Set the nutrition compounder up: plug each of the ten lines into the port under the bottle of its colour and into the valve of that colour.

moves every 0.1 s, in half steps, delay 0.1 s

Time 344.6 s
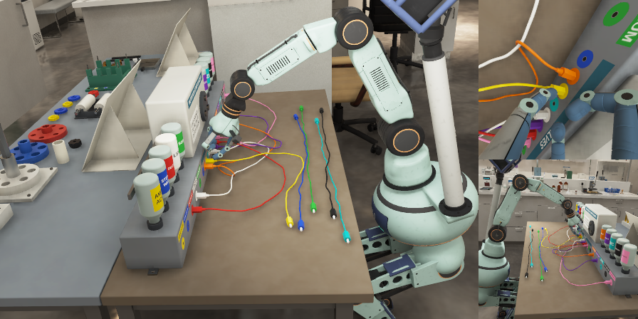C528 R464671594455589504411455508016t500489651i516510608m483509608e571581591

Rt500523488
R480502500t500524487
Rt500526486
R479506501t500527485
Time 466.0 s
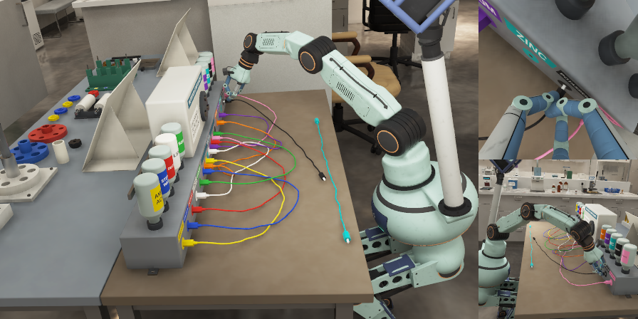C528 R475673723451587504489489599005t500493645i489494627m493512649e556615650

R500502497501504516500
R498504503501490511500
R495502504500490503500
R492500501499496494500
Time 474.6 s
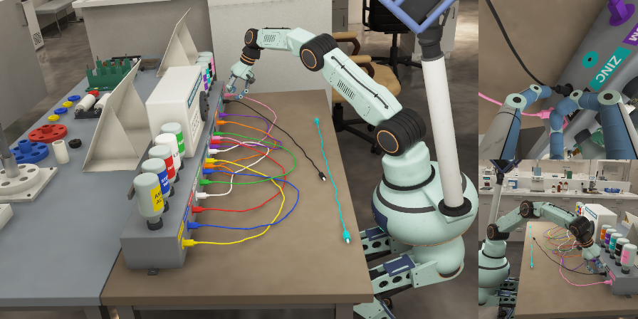C528 R478669723453588504412453508008t500479648i507501620m492501619e558613649

Rt500505496i488497500m505501505
Rt500505496i488496500m504502505
Ri489496500m503502505
Rt500502498i488496499m503503506
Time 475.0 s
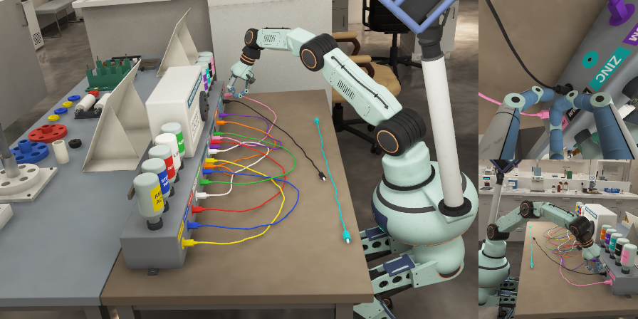C528 R478669723453588504412453508002t500485643i503499629m491501629e558613649

Ri488495496m502503506
R503492500i489496494m501503506
R508478499502500501500t500502499m500503506
R520466497503500502500m498502506
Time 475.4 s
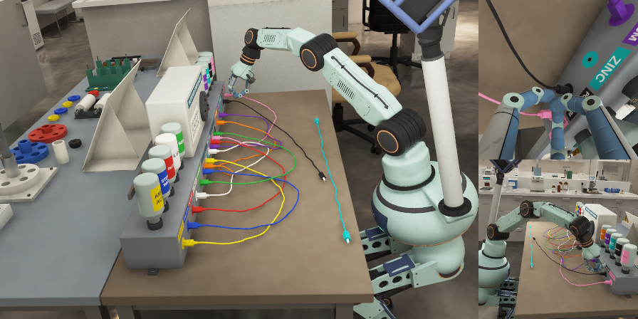C528 R478669723453588504412453508007t500486642i494495630m489506638e558612649

R531460496505498504500m496503506
R535474497502496501500m495503505
R540498498497500498500
R531510499495502496500
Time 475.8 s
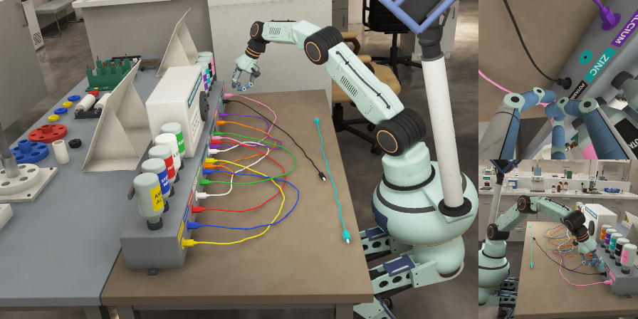C528 R484662722451587506413451506011t500487641i490494627m485509645e562606646

R514506498
hold
Rt500499501
hold
B497498497
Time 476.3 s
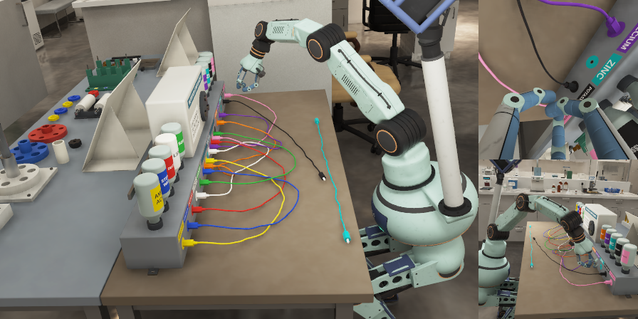C528 R488663722453588504412453507013t500487641i490494627m484510647e563604645

Rt500499501 B489491487
B479483473
B469477461
B464474455
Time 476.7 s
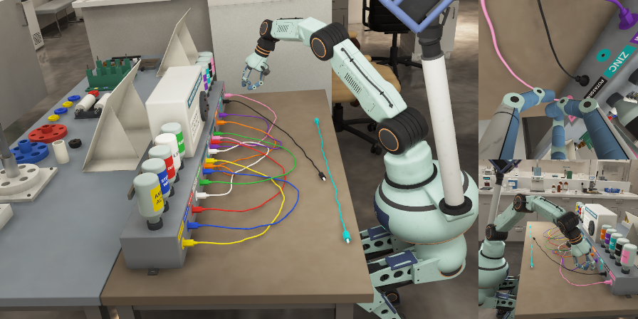C528 R497663730453588506412453511014t500486643i490494627m484510647e569604650

Rt500499501 B464474456
B469477462
Rt500498501 B479484474
B491492487
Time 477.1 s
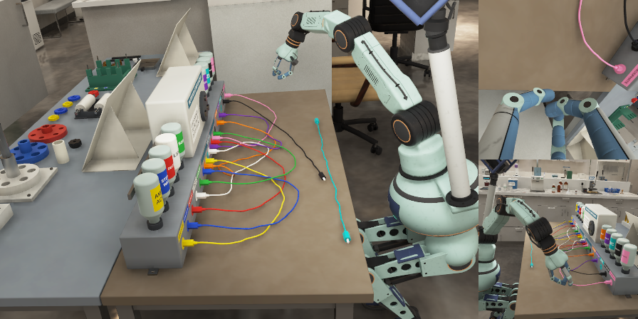C528 R530663755454588512415453522014t500485644i490494627m484510647e591604667

Rt500499501
Rt500499501
Rt500498501
R502500501t500498501
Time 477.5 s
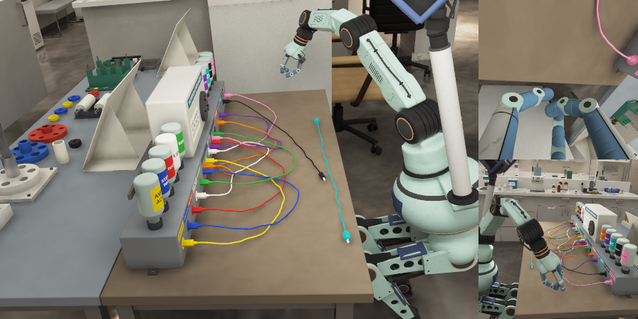C528 R535663759454588513415453524015t500483645i490494627m484510647e594604670

Rt500498501
Rt500499501
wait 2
R501496486498500499500
R500494470496500499500
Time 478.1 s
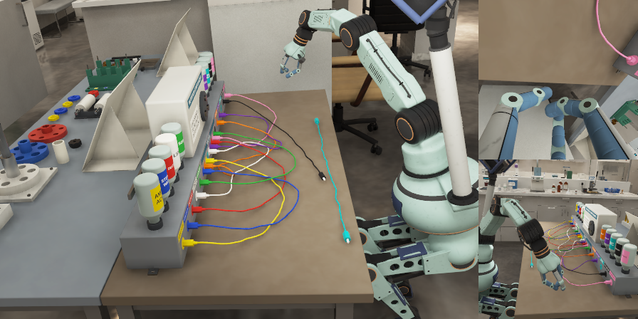C528 R535663759454588513415453524017t500481647i490494627m484510647e594604670

R500494454494498498500
R498498443492498497500
R499500429491496496500
R499500419490496497500
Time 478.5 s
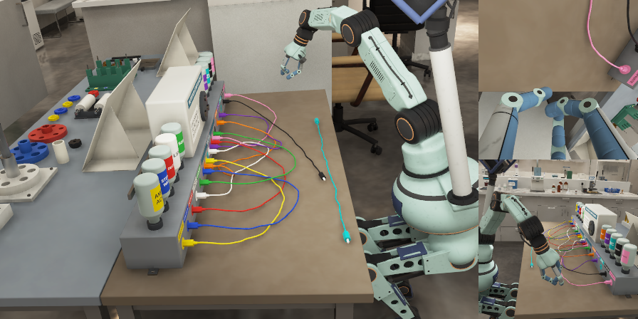C528 R535663750456589509414455525017t500481647i490494627m484510647e594599663

R501502410488496496500
R500502402489494494500
R498502398489492494500
R496502394488492496500
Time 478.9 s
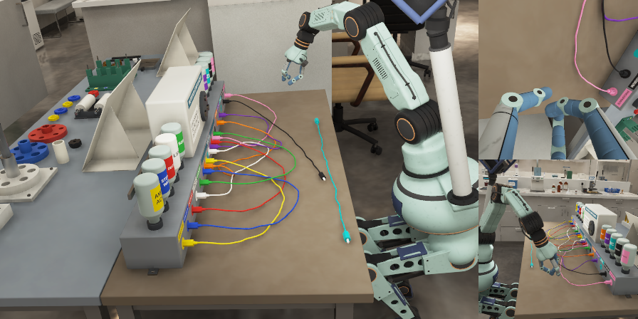C528 R535663733457590502413458525017t500481647i490494627m484510647e595590651

R495502395488490496500
R491500397491488496500
R488502397492486497500
R488502397491486498500
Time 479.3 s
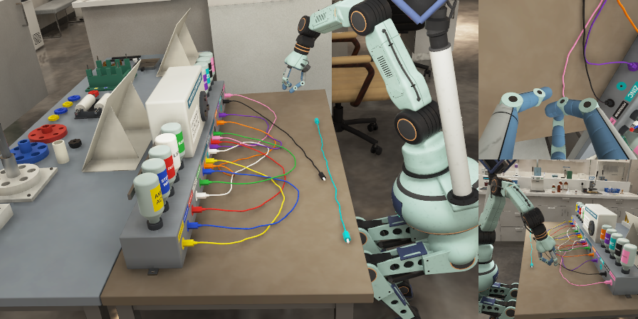C528 R534663707461592492410463522017t500481647i490494627m484510647e597583638

R484502399491484498500
R481502397492482497500
R479502399494482498500
R478502397493480500500
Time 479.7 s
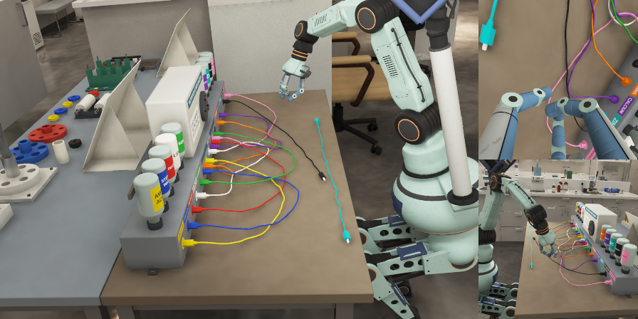C528 R530664685464592483407465513017t500481647i490494627m484510647e599579627

R481502400493480500500
R485502398493478500500
R495502398493478500500
R500502394493478500500
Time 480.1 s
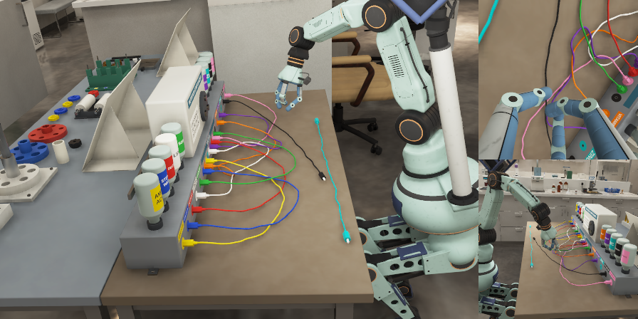C528 R527665662467591474406466500017t500481647i490494627m484510647e603577619

R506502396493480500500
R512502396493480500500
R518502398493478500500
R522502399493478500500
